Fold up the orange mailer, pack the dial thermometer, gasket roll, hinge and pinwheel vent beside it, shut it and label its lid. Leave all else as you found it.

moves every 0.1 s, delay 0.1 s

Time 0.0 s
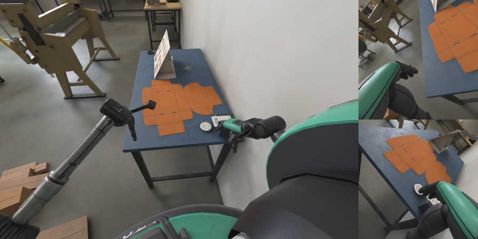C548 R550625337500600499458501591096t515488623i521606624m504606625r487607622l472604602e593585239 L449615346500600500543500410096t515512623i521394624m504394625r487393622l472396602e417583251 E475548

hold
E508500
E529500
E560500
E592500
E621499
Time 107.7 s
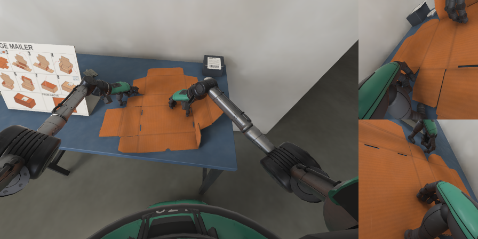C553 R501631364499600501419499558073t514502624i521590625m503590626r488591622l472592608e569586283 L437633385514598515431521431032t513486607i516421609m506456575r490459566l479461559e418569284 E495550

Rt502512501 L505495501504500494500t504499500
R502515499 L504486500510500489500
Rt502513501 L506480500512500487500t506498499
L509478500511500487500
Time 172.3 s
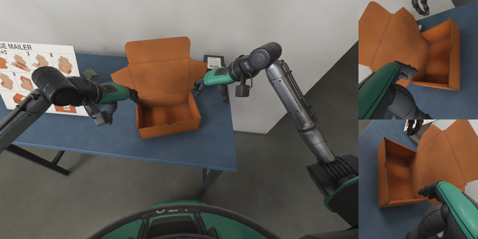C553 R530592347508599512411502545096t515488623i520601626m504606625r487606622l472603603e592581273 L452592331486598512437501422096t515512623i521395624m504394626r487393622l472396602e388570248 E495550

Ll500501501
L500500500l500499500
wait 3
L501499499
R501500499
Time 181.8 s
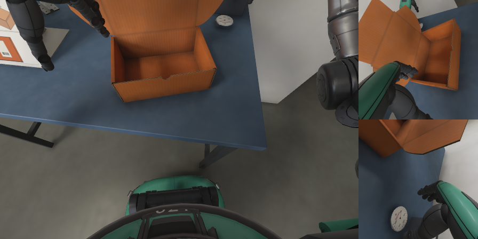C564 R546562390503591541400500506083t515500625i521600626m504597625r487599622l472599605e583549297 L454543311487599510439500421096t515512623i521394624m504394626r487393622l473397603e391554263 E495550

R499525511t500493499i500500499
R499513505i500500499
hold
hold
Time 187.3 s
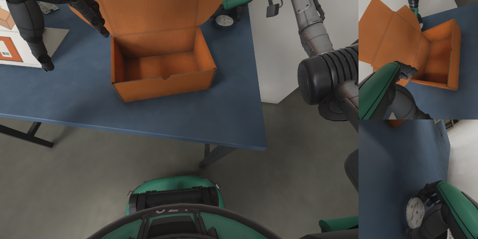C564 R546583400503591542400500506068t515505624i520588625m504587625r488583622l472584610e574548300 L454543311487599510439500421096t515512623i521394624m504394626r487393622l473397603e391555263 E495550

Rt502531496i500483499m500492499
R500498498t502528496i500482499m501491499
R500492496t502528496i500480499m501488499r500498500l500499500
R499477490500500500500t501528496
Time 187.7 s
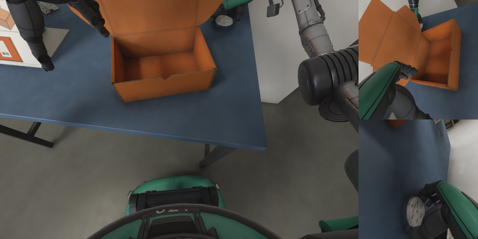C564 R546582399503591542400500506064t515509624i521588625m504588625r488582622l472583610e575549299 L454543311487599510439500421096t515512623i521394624m504394626r487393622l473397603e391554263 E495550

R499461483
R498455479m500490499
R499457479
R499466484
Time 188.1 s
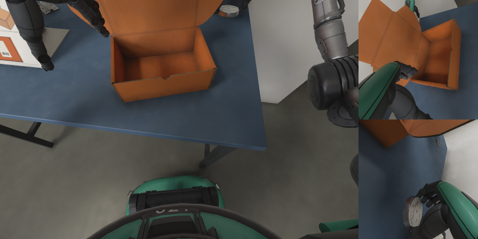C564 R545567392503591542400500506062t514509625i522588626m504584625r488581622l472582610e580550297 L454543311487599510439500421096t515512623i521394624m504394626r487393622l473397603e391554263 E495550

R499476489t503529495m501494499
R499487494
R500495498
hold
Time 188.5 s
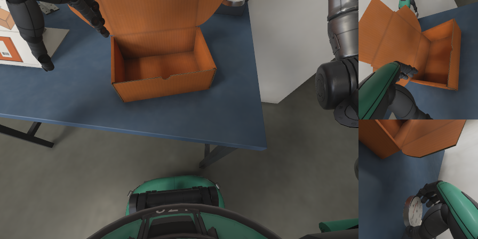C564 R545558388503591542400500506062t515510624i522588626m504585625r488581622l472582610e583549297 L454543311487599510439500421096t515512623i521394624m504394626r487393622l473397603e391554263 E495550

hold
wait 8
Rt503527496i498479498m501492499
hold
hold
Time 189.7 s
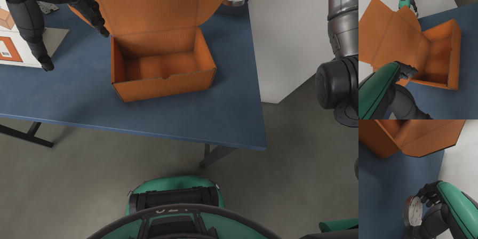C564 R545558388503591542400500506062t515510624i522589626m504585625r488581622l472582610e583549297 L454543311487599510439500421096t515512623i521394624m504394626r487393622l473397603e391554263 E495550

hold
hold
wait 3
R507497487
R514494474
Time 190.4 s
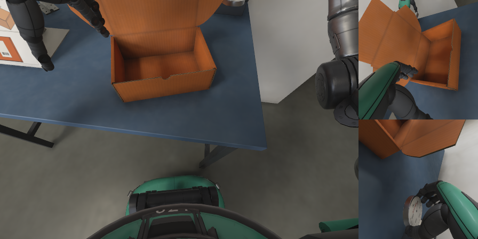C564 R545558388503591542400500506062t516510625i522588626m504584625r488581622l472582610e583549297 L454543311487599510439500421096t515512623i521394624m504394626r487393622l473397603e391554263 E495550

R519491463
R521489456500500499500
R518488451
R512487450499501499500
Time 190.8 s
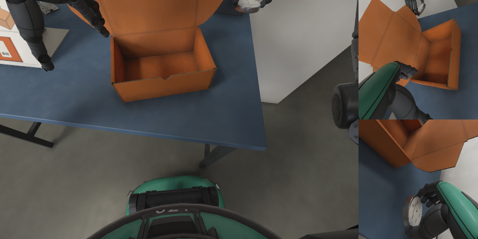C564 R554554371503590543400501506062t516510625i522588626m504584625r488581622l472582610e593555288 L454543311487599510439500421096t515512623i521394624m504394626r487393622l473397603e391555263 E495550

R503486449
R493485450499500498500
R479486455499500498500
R468488462
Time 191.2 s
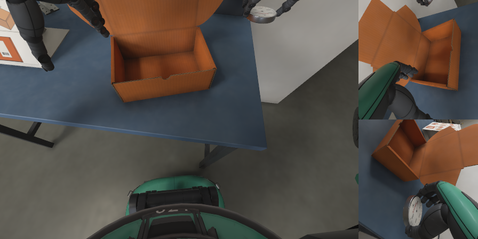C564 R553548350506590543400503507062t516510625i522588626m504584625r488581622l472582610e603558278 L454543311487599510439500421096t515512623i521394624m504394626r487393622l473397603e391555263 E495550

R459491471499500499500
R453493478499500499500
R450495483
R448497487t501528495m501493499
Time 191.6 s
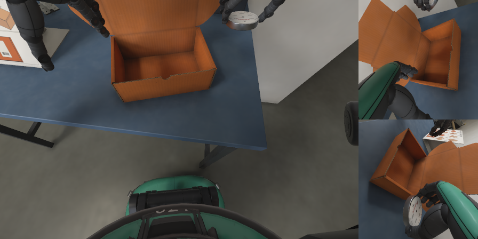C564 R535545338508591542400505508062t516510625i522588626m504584625r488581622l472582610e600558281 L454543311487599510439500421096t515512623i521394624m504394626r487393622l473397603e391554263 E495550

R448500491500500501500
R448503493500499502500
R449506493500499503500
R452511493500499503500
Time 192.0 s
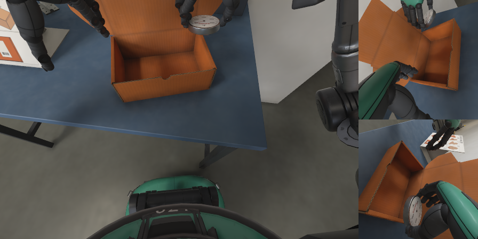C564 R512546335506591541400504507062t516510624i522588626m504584625r488581622l472582610e588558289 L454543311487599510439500421096t515512623i521394624m504394626r487393622l473397603e391554263 E495550

R465524498501498503500
R479537504
R491544507
R497545507500500501500
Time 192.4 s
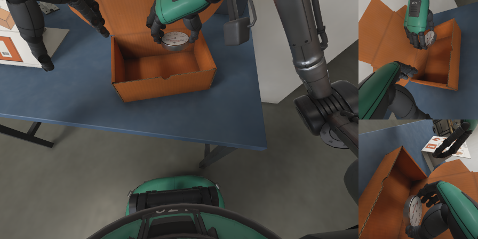C564 R499558335503591542400501505062t516510624i522588626m504584625r488581622l472582610e581563290 L454543311487599510439500421096t515512623i521394624m504394626r487393622l473397603e391554263 E495550

R499543505
R500538504
R500529503
R500520502
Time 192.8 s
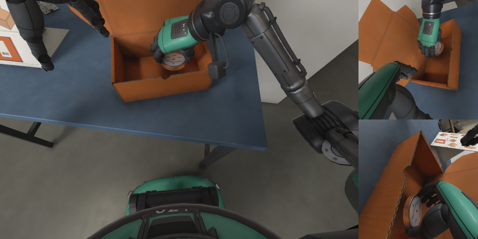C564 R498576337503591542400500506062t516510624i522588626m504584625r488581622l472582610e584570283 L454543311487599510439500421096t515512623i521394624m504394626r487393622l473397603e391554263 E495550

R500514500
R500512500t501521498i498484499m501495500
R500507500t500507500i499495500m500498500
Rt500499500i500501500m500501500r500501500
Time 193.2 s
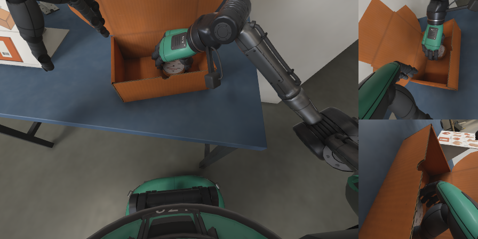C564 R498581337502591542400500506062t515509624i521588626m504584625r488581622l472582610e585573280 L454543311487599510439500421096t515512623i521394624m504394626r487393622l473397603e391555263 E495550

Rt500499500i500502500r500502500l500502500
Rt500499500i500502500m501503501r500503500l500503500
Rt500499500i500502500m501504501r500503500l500502500
Rt500494500i500505500m501508501r500507500l500505499
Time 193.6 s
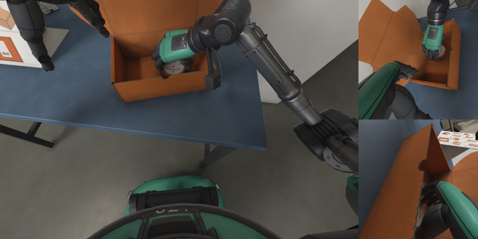C564 R498581337502590543400499506066t515507624i521591625m503585624r488583622l472585610e586573279 L454543311487599510439500421096t515512623i521394624m504394626r487393622l473397603e391555263 E495550

Rt500489500i500507501m501515501r500514500l500509498
Rt500491500i500507500m501513500r500512500l500509498
R500500500i500506499m500505500
Rm500498500l500503499
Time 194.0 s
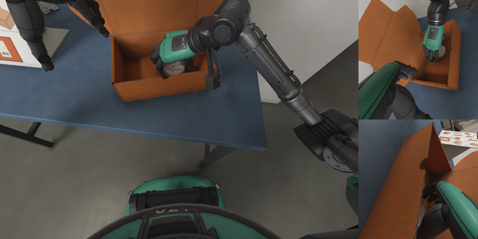C564 R498582337502591542400500506087t515497625i521598626m504600625r488596622l472594607e586573279 L454543311487599510439500421096t515512623i521394624m504394626r487393622l473397603e391554263 E495550

Rt500501500l500503499
Ri500499500
Ri500496500
R500497500i500496500
R500485498i500497500
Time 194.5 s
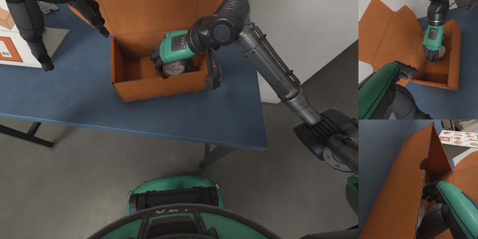C564 R498582337503591542400500506085t515498625i521598625m504596625r488597622l472596606e585573279 L454543311487599510439500421096t515512623i521394624m504394626r487393622l473397603e391554263 E495550

R501471497
R501459496
R501451494
R502449489
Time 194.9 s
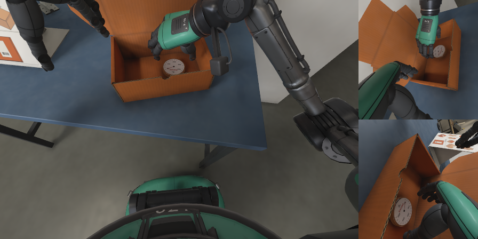C564 R498568336502591542400500506084t515498625i521596625m504596625r488597622l473596606e584569284 L454543311487599510439500421096t515512623i521394624m504394626r487393622l473397603e391554263 E495550

R503452485
R503462485
R503473488
R502486494
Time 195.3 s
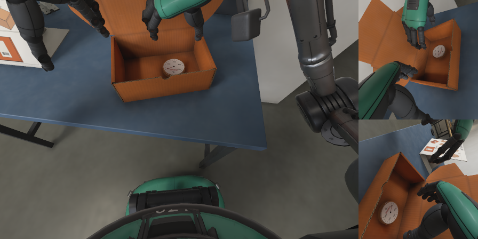C564 R500550330502591542400500506084t515498625i521596625m504596625r488597622l473596606e581561291 L454543311487599510439500421096t515512623i521394624m504394626r487393622l473397603e391554263 E495550

hold
R500500500
hold
hold
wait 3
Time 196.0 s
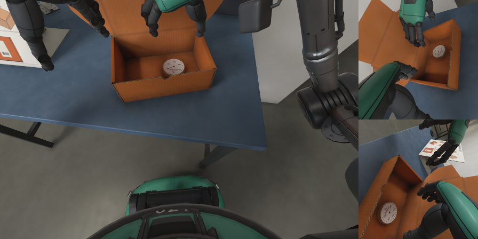C564 R500548329503591542400500506084t515498625i521596625m504596625r488597622l473596606e580560292 L454543311487599510439500421096t515512623i521394624m504394626r487393622l473397603e391554263 E495550

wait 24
L504487503504500496500e494490499
L509474507508500492500e489479499
L513464511510500489500e492479502
Re497502500 L515460513512499486500
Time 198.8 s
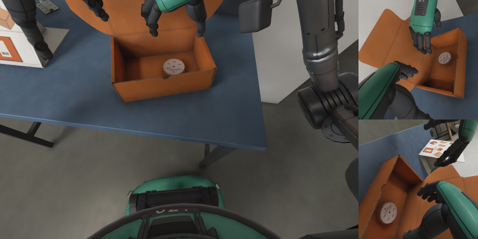C564 R500548329503591542400500506084t515498625i521596625m504596625r488597622l473596606e581560292 L457536313494598518440511421096t515512623i521394624m504394626r487393622l473397603e389550263 E495550

R500499500 L516459516513499485500
L516461519513500486500
L516462522513500486500
L516465524514499485500
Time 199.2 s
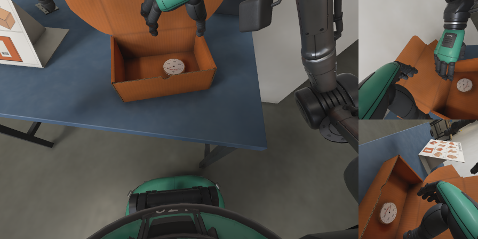C564 R500547329503591542400500506084t515498625i521596625m504596625r488597622l473596606e580560292 L465518321515592536445538425096t515512623i521394624m504394626r487393622l473397603e391547268 E495550

L516469527514499485500
L515474530513499487500
L512482528510499489500
L508489523507500492500
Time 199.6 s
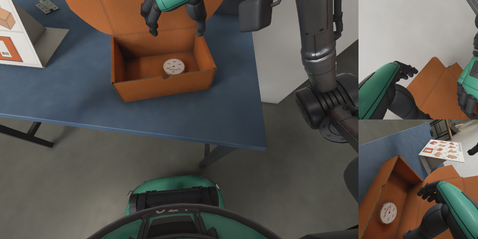C564 R500547329503591542400500506084t515498625i521596625m504596625r488597622l473596606e580560292 L472504334531579552456561434096t515512623i521394624m504394626r487393622l473397603e398548274 E495550

L503495514504500495500
hold
L500500500
hold
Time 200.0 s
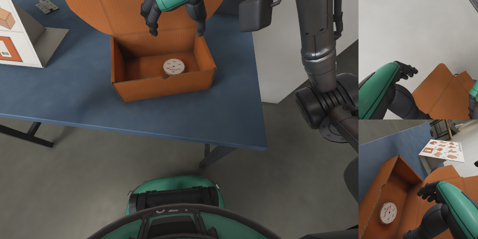C564 R500547329503591542400500506084t515498625i521596625m504596625r488597622l473596606e580560292 L473502339536574556460567437096t515512623i521394624m504394626r487393622l473397603e400551275 E495550

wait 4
B500501500
B499503499
B498506497
B498509496
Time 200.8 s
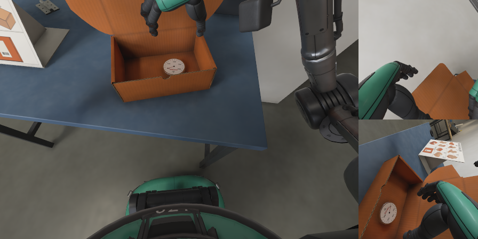C564 R500547329503591542400500506084t515498625i521596625m504596625r488597622l473596606e579560292 L473502339536574556460567437096t515512623i521394624m504394626r487393622l473397603e400551275 E495550

B497511496
B497514495
B496516493
B495518492
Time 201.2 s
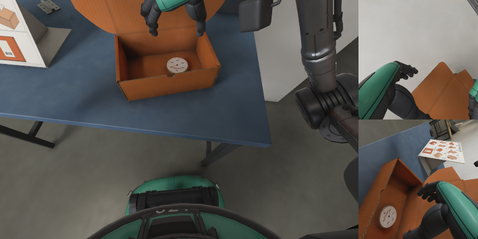C564 R500547329503591542400500506084t515498625i521596625m504596625r488597622l473596606e580560292 L473502339536574556460567437096t515512623i521394624m504394626r487393622l473397603e400551275 E495550

B494521492
B494524491
B494526489
B493528488
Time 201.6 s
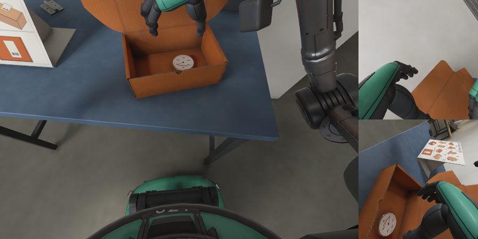C564 R500547329502591542400500506084t515498625i521596625m504596625r488597622l473596606e579560292 L473502339536574556460567437096t515512623i521394624m504394626r487393622l473397603e400551275 E495550

B493530488
B492532487
B491535486
B491537485
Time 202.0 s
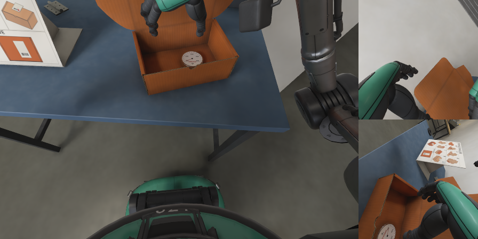C564 R500547329503591542400500506084t515498625i521596625m504596625r488597622l473596606e580560292 L473502339536574556460567437096t515512623i521394624m504394626r487393622l473397603e400551275 E495550

B491539484
B490541483
B489543482
B489545482
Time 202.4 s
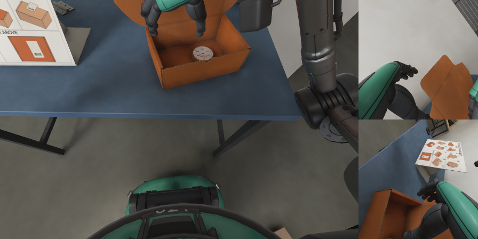C564 R500547329503591542400500506084t515498625i521596625m504596625r488597622l473596606e580560292 L473502339536574556460567437096t515512623i521394624m504394626r487393622l473397603e400551275 E495550

B489547481
B488548480
B488549479
B488551479
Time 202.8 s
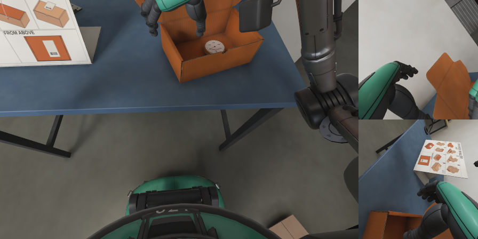C564 R500547329503591542400500506084t515498625i521596625m504596625r488597622l473596606e580560292 L473502339536574556460567437096t515512623i521394624m504394626r487393622l473397603e400551275 E495550

B487553479
B487555478
B487556477
B487557477
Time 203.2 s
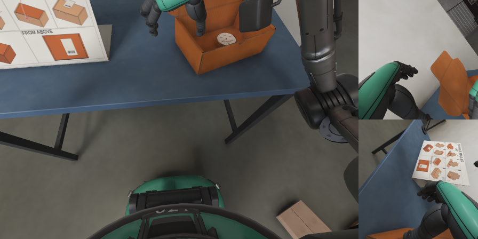C564 R500547329503591542400500506084t515498625i521596625m504596625r488597622l473596606e580560292 L473502339536574556460567437096t515512623i521394624m504394626r487393622l473397603e400551275 E495550

B486557477
B486559476
B486560475
B485561475
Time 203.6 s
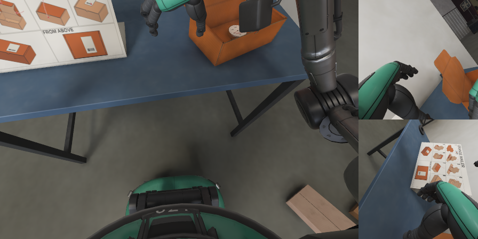C564 R500547329502591542400500506084t515498625i521596625m504596625r488597622l473596606e580560292 L473502339536574556460567437096t515512623i521394624m504394626r487393622l473397603e400551275 E495550

B485561475
B485562475
B486562475
B485562475
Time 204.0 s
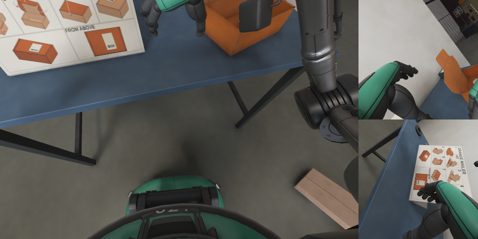C564 R500547329503591542400500506084t515498625i521596625m504596625r488597622l473596606e580560293 L473502339536574556460567437096t515512623i521394624m504394626r487393622l473397603e400551275 E495550

B485563474
B485563474
B485563474
B485563474
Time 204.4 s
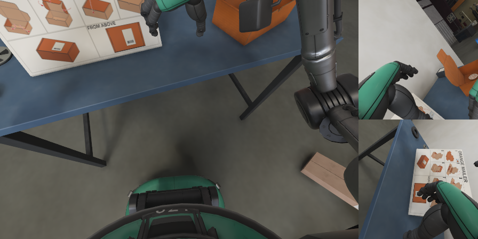C564 R500547329503591542400500506084t515498625i521596625m504596625r488597622l473596606e580560293 L473502339536574556460567437096t515512623i521394624m504394626r487393622l473397603e400551275 E495550

B485563474
B485563475
B485563475
B486562475
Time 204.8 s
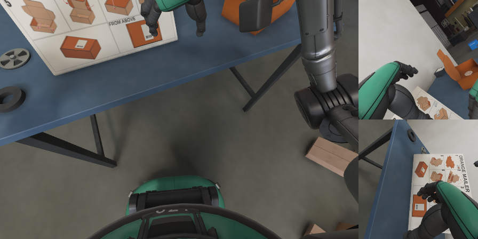C564 R500547329503591542400500506084t515498625i521596625m504596625r488597622l473596606e580560292 L473502339536574556460567437096t515512623i521394624m504394626r487393622l473397603e400551275 E495550

B486561475
B486561475
B486560475
B486559476
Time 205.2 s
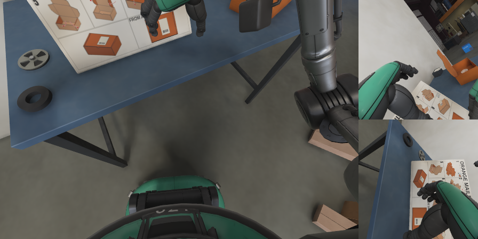C564 R500547329503591542400500506084t515498625i521596625m504596625r488597622l473596606e580560292 L473502339536574556460567437096t515512623i521394624m504394626r487393622l473397603e400551275 E495550

B486558477
B486557477
B486556477
B487555477
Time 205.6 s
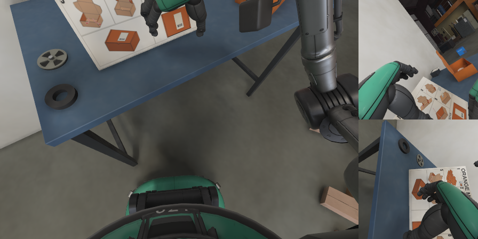C564 R500547329503591542400500506084t515498625i521596625m504596625r488597622l473596606e580560292 L473502339536574556460567437096t515512623i521394624m504394626r487393622l473397603e400551275 E495550

B487553478
B488552479
B488550480
B488549480
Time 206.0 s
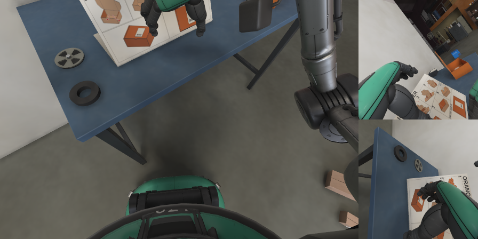C564 R500547329503591542400500506084t515498625i521596625m504596625r488597622l473596606e580560292 L473502339536574556460567437096t515512623i521394624m504394626r487393622l473397603e400551275 E495550

B488547481
B489545481
B490543482
B490542483
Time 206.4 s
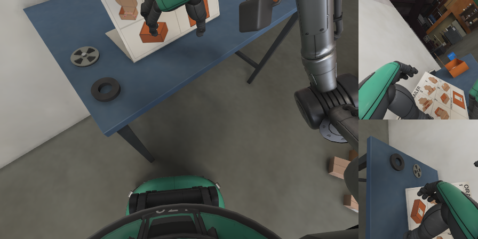C564 R500547329503591542400500506084t515498625i521596625m504596625r488597622l473596606e580560293 L473502339536574556460567437096t515512623i521394624m504394626r487393622l473397603e401551275 E495550

B490540484
B491538485
B491535486
B492533486
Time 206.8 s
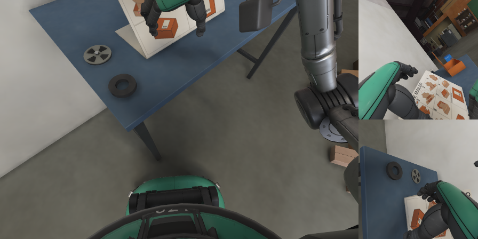C564 R500547329503591542400500506084t515498625i521596625m504596625r488597622l473596606e580560293 L473502339536574556460567437096t515512623i521394624m504394626r487393622l473397603e401551275 E495550

B492531487
B493529488
B493526489
B494524490
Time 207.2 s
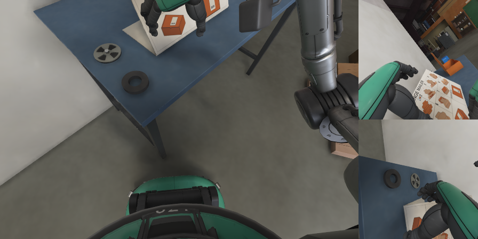C564 R500547329503591542400500506084t515498625i521596625m504596625r488597622l473596606e580560292 L473502339536574556460567437096t515512623i521394624m504394626r487393622l473397603e401551275 E495550

B495522491
B495519492
B495517493
B496514495
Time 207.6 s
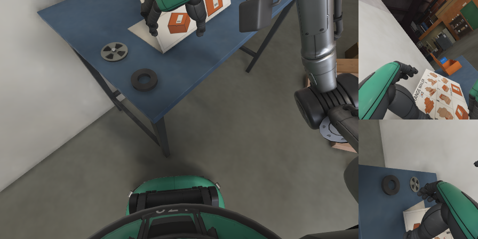C564 R500547329503591542400500506084t515498625i521596625m504596625r488597622l473596606e580560292 L473502339536574556460567437096t515512623i521394624m504394626r487393622l473397603e401551275 E495550

B497512496
B498509496
B499507497
B499504498
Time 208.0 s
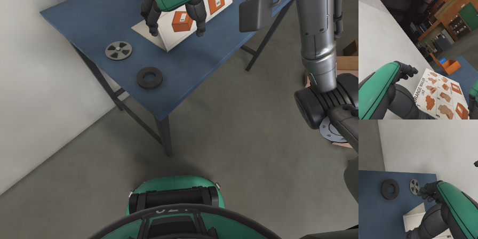C564 R500547329503591542400500506084t515498625i521596625m504596625r488597622l473596606e580560292 L473502339536574556460567437096t515512623i521394624m504394626r487393622l473397603e401551275 E495550

hold
hold
hold
hold
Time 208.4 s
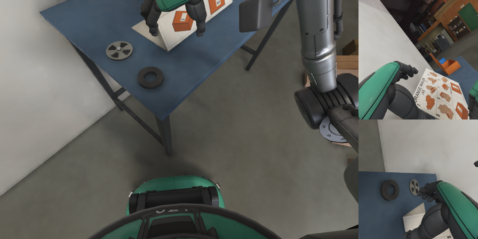C564 R500547329503591542400500506084t515498625i521596625m504596625r488597622l473596606e580560293 L473502339536574556460567437096t515512623i521394624m504394626r487393622l473397603e400551275 E495550

hold
hold
hold
hold
hold
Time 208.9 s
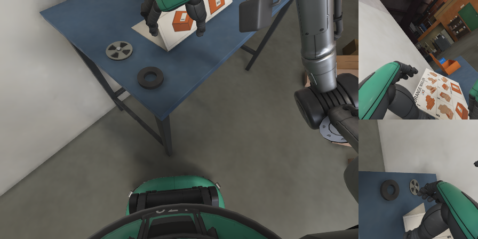C564 R500547329503591542400500506084t515498625i521596625m504596625r488597622l473596606e580560292 L473502339536574556460567437096t515512623i521394624m504394626r487393622l473397603e400551275 E495550

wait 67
B500502498
B501507492
B503515482
B505524472
B506533462
